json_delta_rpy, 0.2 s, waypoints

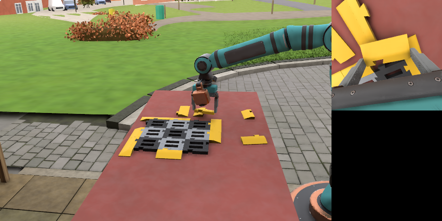R 697 -116 858, 0 -1 -100, -99 14 0, 99. Base. Camera 468 1278 1407, 27 -89 -37, -96 -28 -4

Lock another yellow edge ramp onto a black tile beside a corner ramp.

{"arm": {"position": {"x": 13.0, "y": 34.2, "z": -17.4}, "rotation": {"roll": 0.0, "pitch": 0.1, "yaw": 14.0}, "grip": 0.80}}
